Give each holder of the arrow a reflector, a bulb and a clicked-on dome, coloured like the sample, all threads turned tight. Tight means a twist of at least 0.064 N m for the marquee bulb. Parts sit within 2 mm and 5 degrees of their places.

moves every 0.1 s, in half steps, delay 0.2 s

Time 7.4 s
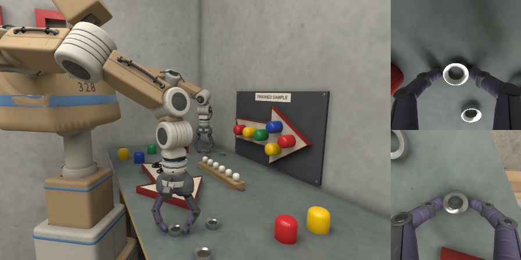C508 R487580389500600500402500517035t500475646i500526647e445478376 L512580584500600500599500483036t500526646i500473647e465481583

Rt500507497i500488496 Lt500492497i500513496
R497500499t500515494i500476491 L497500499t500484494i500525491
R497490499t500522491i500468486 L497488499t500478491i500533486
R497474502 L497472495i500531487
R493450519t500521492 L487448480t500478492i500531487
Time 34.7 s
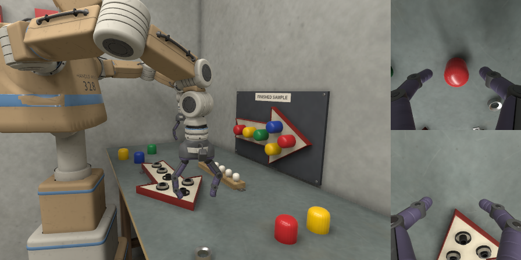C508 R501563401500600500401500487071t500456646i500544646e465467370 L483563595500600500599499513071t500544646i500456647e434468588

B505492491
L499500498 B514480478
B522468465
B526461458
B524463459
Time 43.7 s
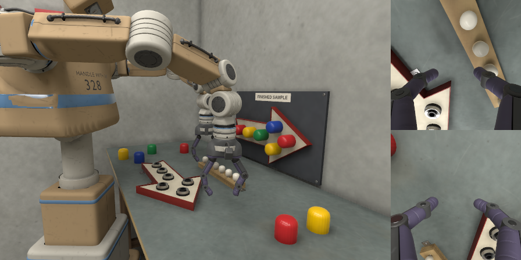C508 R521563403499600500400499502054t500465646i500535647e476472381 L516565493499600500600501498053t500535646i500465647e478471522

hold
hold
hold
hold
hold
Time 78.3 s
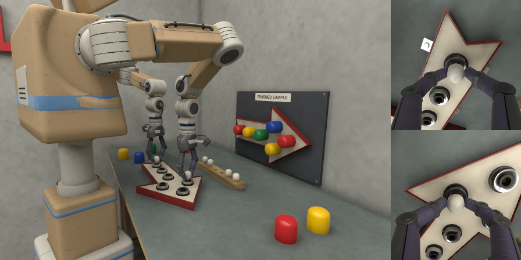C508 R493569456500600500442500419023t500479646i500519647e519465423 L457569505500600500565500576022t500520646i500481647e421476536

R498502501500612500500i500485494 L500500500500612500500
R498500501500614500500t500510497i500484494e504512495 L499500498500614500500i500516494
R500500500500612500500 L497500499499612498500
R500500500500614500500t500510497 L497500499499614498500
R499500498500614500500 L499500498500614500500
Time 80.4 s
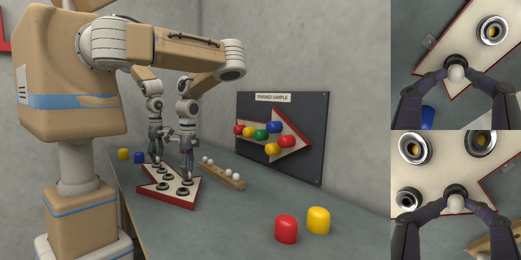C508 R493570456500600500527500596023t500480646i500519647e522476418 L457569505500600500466500406023t500520646i500480647e425462529

R500472500500496500500t500487500i500515500 L498472501500496500500t500513500i500485500
R510472505500470500500i500511500 L499460510500470500500i500489500
R524476511500442500500 L501456521500440500500i500496500
R538484519500424500500e502474499 L504460545500420500500
R548492524502416499500e500472500 L505474565500414500500
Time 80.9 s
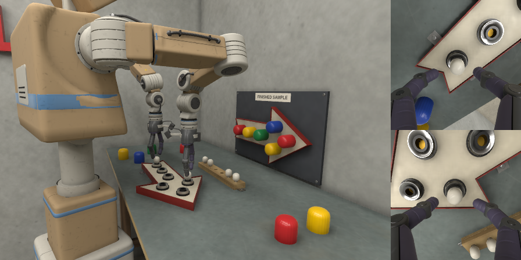C508 R496564457500600500507500600053t500465646i500535647e522472417 L458561508500600500486500401053t500535646i500465647e422457532

R555498527501410497500 L507488578500408500500
R556500526499406498500 L507496578500404500500
R556500526500402500500 L507500578500400500500
R558500525502400499500 L506502581500398500500
R558500525502400499500e490480518 L506502581500398500500
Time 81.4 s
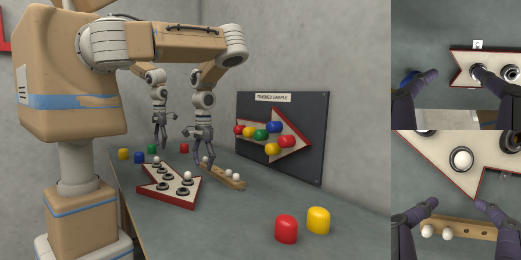C508 R510563464499600500433500574053t500465646i500535647e522466419 L460557527500600500564499423053t500535646i500465647e415459541

R556500526501400497500e483478529 L508500580503398501500
R555500527501400497500e485490528 L508500580503400501500
R554502525502402499500e487504525 L507502578502402499500
R546506521500408500500e489518524 L506506570500408500500
R539506518501410497500e489522521 L506506562500410500500
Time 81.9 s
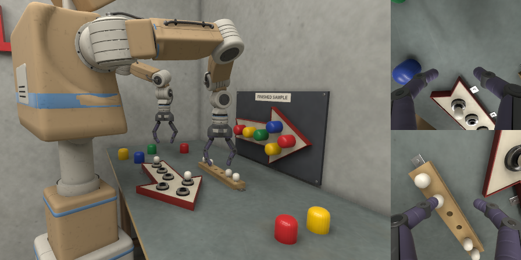C508 R524562470500600500400500503053t500465646i500535647e519463424 L462557546500600500600500496053t500535646i500465647e413464545

R528510511501418497500e492520517 L505510546502418499500
R519510507502428499500e494514513 L502514529503428501500
R509508504502456499500e497512507 L500510514503456501500
L498504504502484499500
hold
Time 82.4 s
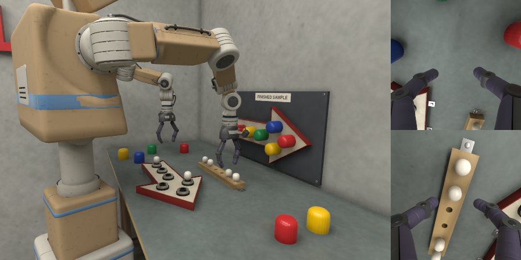C508 R532564474499600500423500436053t500465646i500535647e516467428 L463560559500600500577500564053t500535646i500465647e415471543

L498502497500500500500
hold
hold
R497518499t500505501i500495500
R497534499
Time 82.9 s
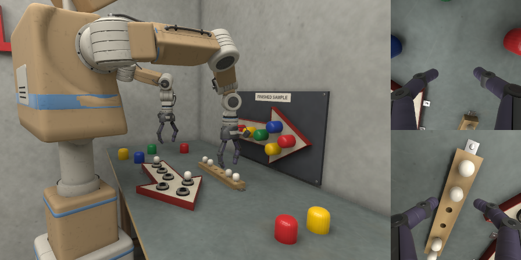C508 R533565474500600500425500434053t500465646i500535647e516468428 L463560559500600500574500567053t500535646i500465647e415472542

R497538499t500505500i500495500
R499532498t500506500i500494500
R499524498t500506500i500494500
R499514498t500505500i500494500
Rt500506500i500494500
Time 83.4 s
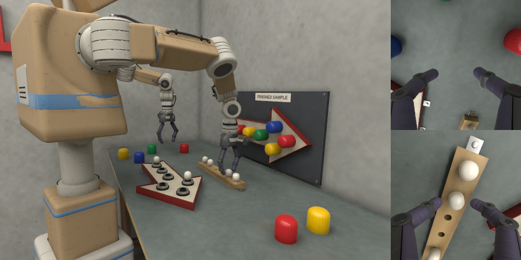C508 R533572474500600500425500434040t500472646i500529647e515473430 L463560559500600500575500567053t500535646i500465647e415472542

Rt500506500i500494500
Rt500506500i500494500
Rt500506500i500494500
Rt500506500i500494500
Rt500503498i500495498
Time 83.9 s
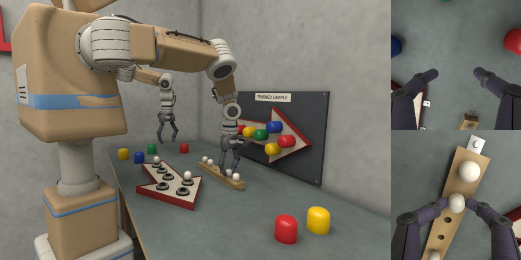C508 R533573474500600500425500434023t500481647i500520647e515474430 L463560559500600500575500567053t500535646i500465647e415472542

Rt500507497i500488496
Rt500510495i500482492
Rt500511495i500483493
R497496499t500512496
R497488499
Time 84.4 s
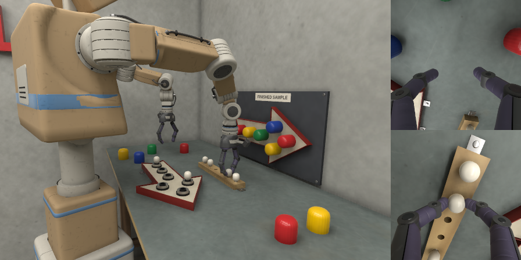C508 R533573474500600500425500434020t500482646i500519646e515474430 L463560559500600500575500567053t500535646i500465647e415472542

R499476498499500498500
R496466498497494499500
R488452500498466501500
R477442500500436500500e505458490
R454444503500416500500e500450493
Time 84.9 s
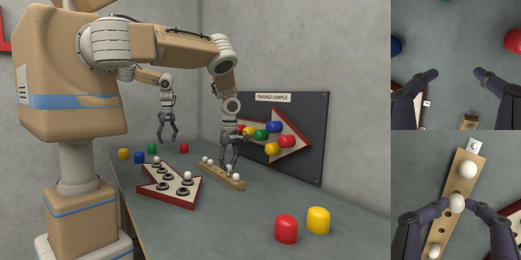C508 R532567474500600500428500431020t500482646i500519646e516471430 L463560559500600500575500567053t500535646i500465647e415472542

R430452506500406500500e494450499
R414468509498402501500e484454512
R409484510498400501500
R405494510498394501500
R407498509500394500500
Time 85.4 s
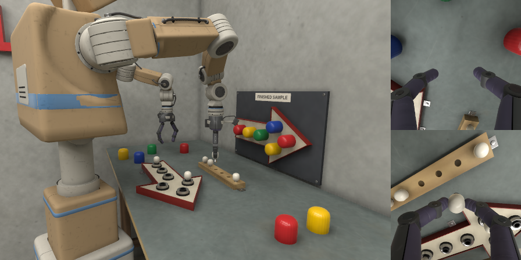C508 R517555476501600500499500400020t500482646i500519646e515458428 L463560559500600500575500567053t500535646i500465647e415472542

R405500510501392502500
R405502510499394503500
R405502510498394501500
R405502510500396500500
R412500510501400502500
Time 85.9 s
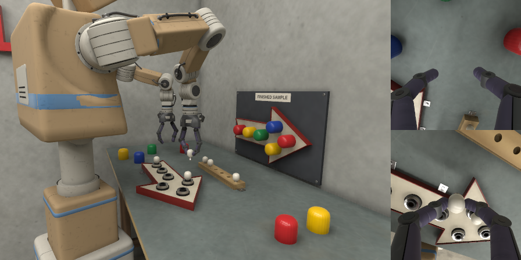C508 R490555479501600499587499451020t500482646i500519646e504451439 L463560559500600500575500567053t500535646i500465647e416472542

R420502508499404503500
R438500506498410501500e465496524
R453502504500422500500
R474502500501450502500 L499500498
R490500499
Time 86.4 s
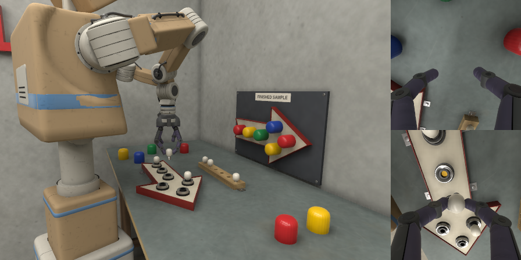C508 R472555482501600499595500532020t500482646i500519646e493449447 L463560559500600500575500567053t500535646i500465647e415472542

hold
hold
B500500499
B500498492
B500495478
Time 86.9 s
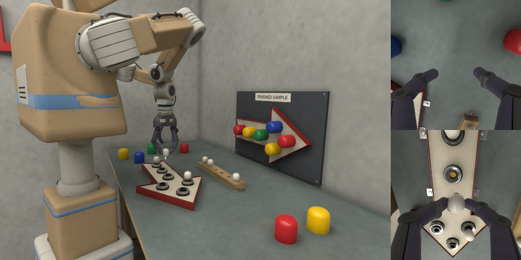C508 R470555482500600500592500539020t500482646i500519646e493448447 L463560559500600500575500567053t500535646i500465647e416472542

B499491462
B498488448
B498485439
B498483431
B498483428
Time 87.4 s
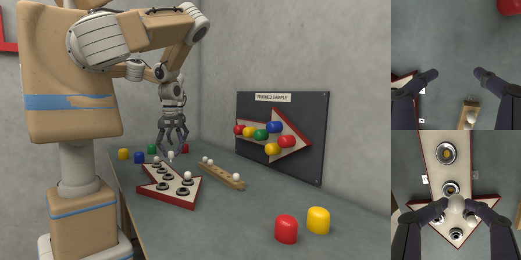C508 R478555470500600500596500527020t500482646i500519646e495448435 L480560548500600500582500557053t500535646i500465647e428472538

B498483429
B498484434
B498486443
B499489453
B499493469
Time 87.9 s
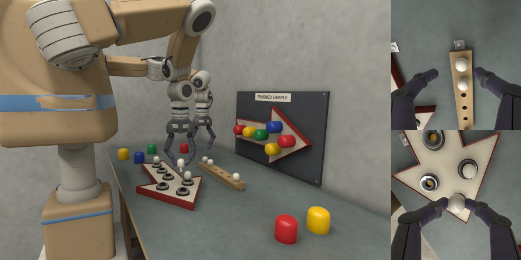C508 R489555441500600500600500500020t500482646i500519646e496448400 L512560515500600500594500533053t500535646i500465647e461472517

B500496484
hold
hold
hold
hold
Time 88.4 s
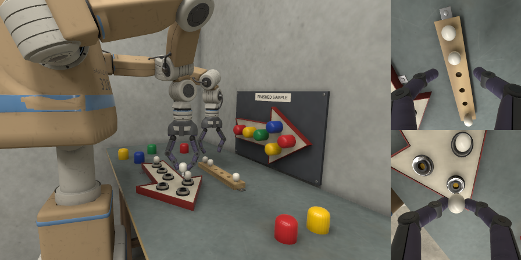C508 R490555434500600500600500495020t500482646i500519646e495448393 L518560507500600500596500527053t500535646i500465647e467472512

L494526501t500497500i500503500
L492552505t500495500i500505500
L493558504
L496550500t500495500i500505500
L497534499t500495500i500505500
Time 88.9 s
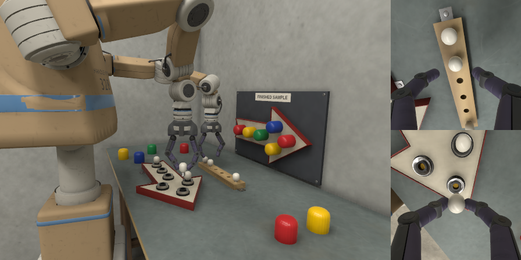C508 R490555434500600500600500495020t500482646i500519646e495448393 L517567508500600500596500528047t500532646i500468647e467475513

L497522499i500505500
L499510498t500495500i500505500
Lt500496500i500505500
Lt500496500i500505500
Lt500496500i500505500
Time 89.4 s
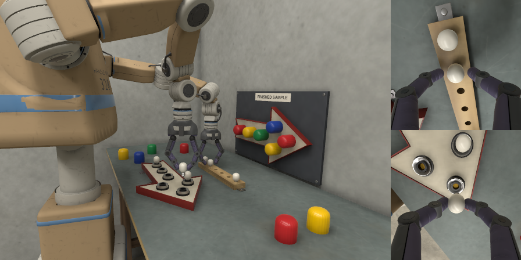C508 R490555434500600500600500495020t500482646i500519646e495448393 L517573508500600500596500527032t500524646i500476647e467481510

Lt500496500i500505500
Lt500496500i500505500
Lt500496500i500505500
Lt500498499i500504498
Lt500494498i500510496
Lt500490496i500516494
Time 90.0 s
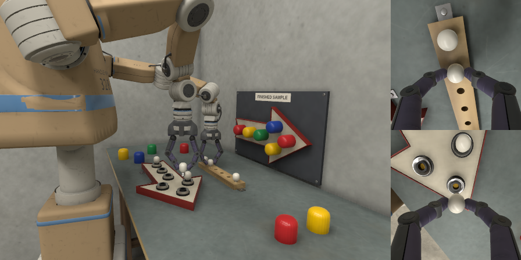C508 R490555434500600500600500495020t500482646i500519646e495448393 L517573508500600500596500527023t500520646i500481647e467481510

Li500515494
L496500498t500489496i500515494
hold
Li500515495
hold
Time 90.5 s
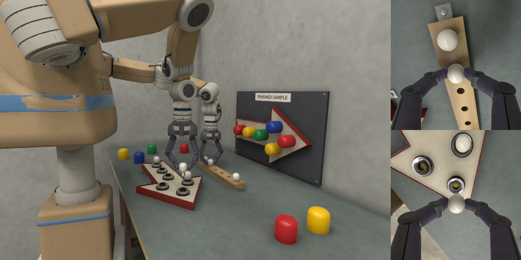C508 R490555434500600500600500495020t500482646i500519646e495448393 L517573508500600500596500527020t500519646i500482646e467481510

hold
R497518499 L497496499
R497536502e507534507 L497488499
R497544502e512548504 L497476499
R497540502e509542504 L495466496500494500500
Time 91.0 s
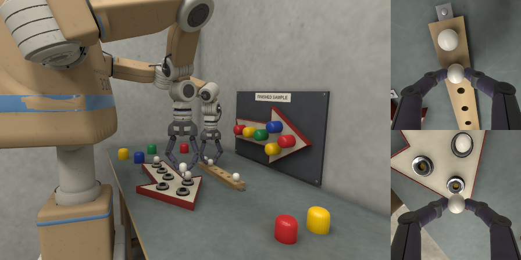C508 R490556435500600500600500495020t500482646i500519646e495449394 L517573508500600500596500527020t500519646i500482646e467481510

R497524499 L482460486500468500500
L468458471500440500500e486468542
L450466454500420500500e483468544
L437478440500410500500e485472536
L429490436498404501500e492474524
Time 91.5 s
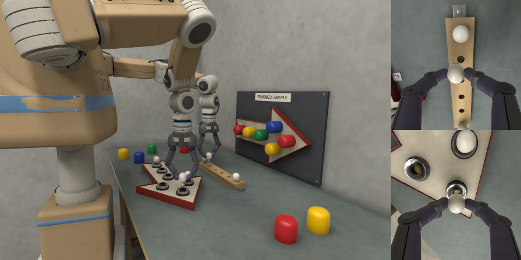C508 R490563435499600500600501495020t500482646i500519646e497457395 L513564505501600500588500548020t500519646i500482646e465474518

L425498433498398501500e496480512
Re500498500 L425502433499396503500e500488500
Re500496500 L427502432499396503500e504492491
L426502431498394501500e509500487
L428504434498400501500e508510483
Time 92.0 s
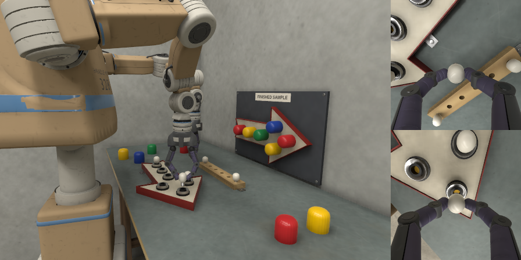C508 R490563435500600500600500495020t500482646i500519646e497457395 L494561488501600501510499599020t500519646i500482646e463468523

L431506439498402501500e513504475
L436508443498404501500e514502470
Re500498500 L450510454498410501500e511496469
R497502499 L465516470498422501500e508504479
L482510483498452501500
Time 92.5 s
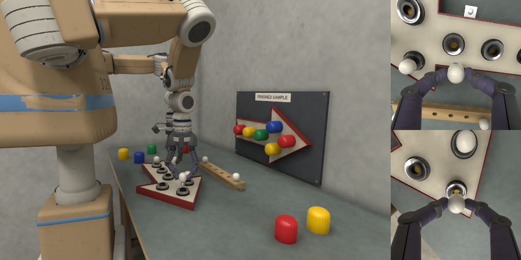C508 R490563435500600500600500495020t500482646i500519646e496456395 L477562472501600500430500571020t500519646i500482646e466468516

R497500499500498500500
hold
hold
R497512499 L498506501
R497520499 L498512501
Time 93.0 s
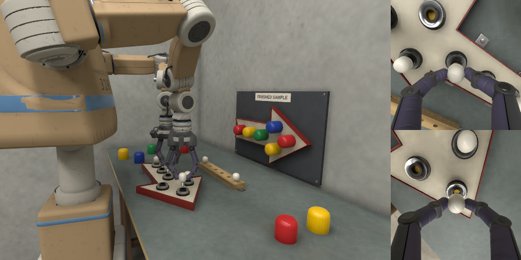C508 R490563435500600500600500496020t500482646i500519646e496456395 L474563469500600500412500548020t500519646i500482646e466469515

R499518498 L498512501
R500514500 L498510501500498500500
R499512498 L498510501
R499510498 L499512498
L499512498
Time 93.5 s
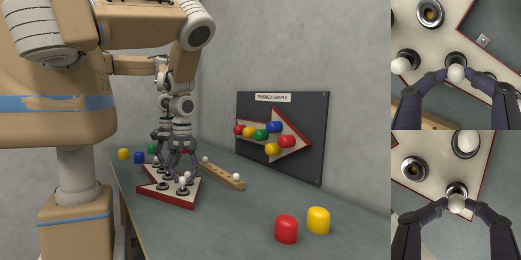C508 R490567435499600500600501495020t500482646i500519646e496459396 L474566469500600500412500548020t500519646i500482646e466471515

L499510498
L499506498
R497506499
hold
hold
R497504499502550499500e514534484 L499504498500546500500
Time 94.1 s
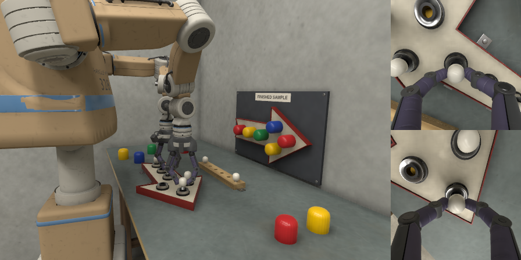C508 R490567435500600500600500495019t500483646i500519646e496460396 L474567469500600500412500548020t500519645i500482646e466472515

R498504501500600500500 L499504498500592500500
R500504500500624500500 L499504498500614500500
R500504500500624500500 L496502498500614500500
R500504500500626500500 L497504499500616500500e503476486
R499504498500626500500 L497504499500616500500
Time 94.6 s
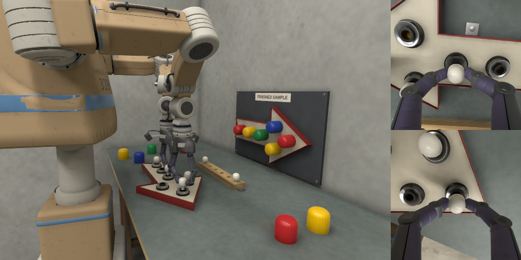C508 R490567435500600500568500426019t500483646i500519646e500467392 L474567469500600500465500594020t500519645i500482646e467469513

R499504498500626500500e505524492 L497504499500616500500
R499504498500624500500 L497504499500612500500
R499504498500628500500 L497504499500616500500
R499504498500624500500 L497502499500614500500
R498504497498624501500e501510497 L497502499500614500500e502480480
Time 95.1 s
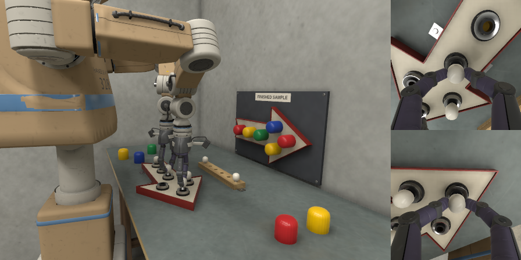C508 R490568435500600500473500404019t500483646i500519646e501472390 L474568469500600500555500584020t500519645i500482646e467465511

R498504497498626501500e499500503 L497504499500614500500
R498504497500628500500e499494503 L497502499500616500500e500490493
R496502498500626500500e500502500 L497502499500614500500
R496502498501624502500e499500503 L497502499500612500500e500500496
R496502498501624502500e500500500 L497502499500614500500e499508503
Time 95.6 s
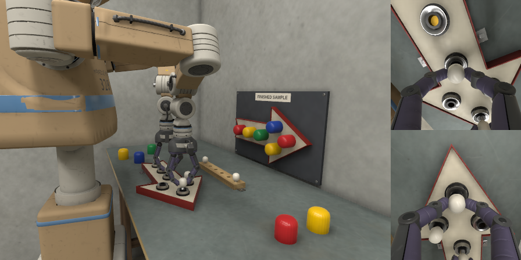C508 R490568435500600500402500482019t500483646i500519646e501475389 L474568469500600500600500496020t500519645i500482646e468460508

R496502498501624502500e501502502 L497502499500612500500
R494502499499626503500e500504500 L497502499499614498500e500500500
R494502499501622502500e498502501 L499502498500612500500e499502503
R496502500500622500500e498498501 L499502498500612500500
R496502500500622500500e498504501 L497502499500612500500e499504503
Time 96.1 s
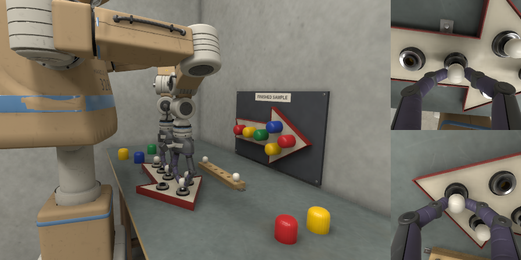C508 R490568435500600500442500582020t500483646i500519646e501475389 L474568469500600500548500412020t500519645i500482646e468460507

R496502500501624502500e499498503 L497502499500614500500
R496502500501626502500 L497502499500616500500e500506507
R496502500501616502500 L499502498500608500500
R496502500500574500500 L499502498500568500500
R497502499500528500500
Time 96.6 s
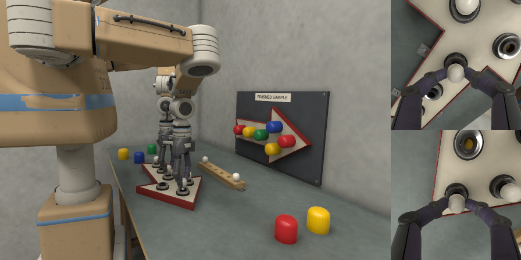C508 R490568435500600500556500583020t500483646i500519646e501477388 L474568469500600500442500418020t500518645i500482646e468460507

hold
Rt500512495i500484495
Rt500509497i500488497 L497502499500500500500t500492497i500512496
R498502501500502500500t500503499i500496499 L497502499500502500500t500497499i500504499
R498502501500504500500t500499500i500501500 L497502499500504500500t500501500i500499500
R497502499502506499500t500497500i500503500 L497502499500506500500t500503500i500497500
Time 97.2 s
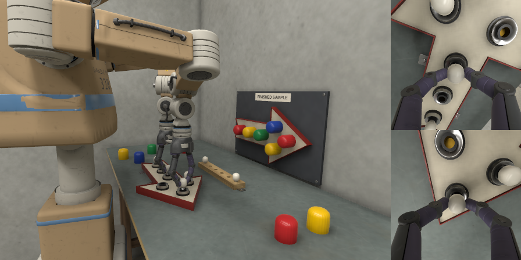C508 R490568435500600500566500575020t500483646i500520647e501478388 L474568469500600500434500425020t500518645i500482646e468460507

R497502499502498499500t500495500i500505500 L499502498500498500500t500505500i500496500
R498502501500456500500e499486503 L499502498500458500500
R500502500499412498500t500496500i500502500 L498500501500416500500t500502500
R500502500499388498500i500500499 L498500501500394500500t500501500
R500502500500384500500i500499500e496470509 L497502499500390500500i500499500
